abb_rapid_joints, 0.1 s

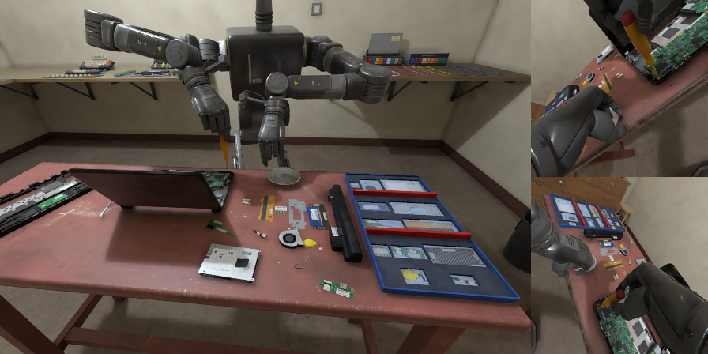R joints 136 61 -126 125 81 -45 44, 466 -186 142, -5 10 -99, 90 43 0, 8, tips 16 30 124, 15 60 126, 7 45 63, -10 43 56, -22 41 51. L joints 88 15 -90 113 42 -83 80, 450 -63 43, 0 0 -100, -94 33 0, 9, tips 15 -30 125, 15 -64 126, 6 -43 75, -10 -40 66, -21 -39 60. Torso joints 174. Base. Camera 1098 -165 399, -83 12 -54, 16 99 -2
T_ROB_R: MoveAbsJ [135.6,60.7,-125.6,124.6,81.1,-44.7,44.5], vmax, fine, tool0;
T_ROB_R: g_MoveTo 7.6;
T_ROB_R: Set_thumb [15.9,30.1,124.4];
T_ROB_R: Set_index [15.4,60.5,126.0];
T_ROB_R: Set_middle [6.7,45.0,62.8];
T_ROB_R: Set_ring [-10.0,43.2,55.9];
T_ROB_R: Set_little [-22.0,41.5,51.3];
T_ROB_L: MoveAbsJ [88.0,15.3,-90.5,112.7,41.5,-83.5,79.7], vmax, fine, tool0;
T_ROB_L: g_MoveTo 9.3;
T_ROB_L: Set_thumb [15.3,-29.6,124.7];
T_ROB_L: Set_index [15.0,-64.3,125.8];
T_ROB_L: Set_middle [6.3,-43.4,74.7];
T_ROB_L: Set_ring [-9.7,-40.1,66.4];
T_ROB_L: Set_little [-20.8,-39.2,59.7];
Set_torso [174.2];
Set_base [0.0,0.0,0.0];

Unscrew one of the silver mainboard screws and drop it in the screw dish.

T_ROB_R: MoveAbsJ [126.5,62.6,-116.9,117.5,100.0,-44.1,8.8], vmax, fine, tool0;
T_ROB_R: g_MoveTo 0.0;
T_ROB_R: Set_thumb [16.8,40.1,122.1];
T_ROB_R: Set_index [16.5,50.9,123.1];
T_ROB_R: Set_middle [6.6,45.1,63.2];
T_ROB_R: Set_ring [-10.2,42.5,56.5];
T_ROB_R: Set_little [-21.6,41.5,51.3];
T_ROB_L: MoveAbsJ [87.7,15.3,-90.7,112.5,41.3,-83.2,79.7], vmax, fine, tool0;
T_ROB_L: Set_thumb [15.4,-29.2,124.3];
T_ROB_L: Set_index [14.7,-64.2,125.8];
T_ROB_L: Set_middle [6.1,-43.5,74.2];
T_ROB_L: Set_ring [-9.8,-39.5,65.8];
T_ROB_L: Set_little [-21.1,-39.2,59.0];
Set_torso [176.0];
Set_base [0.0,-0.1,0.0];
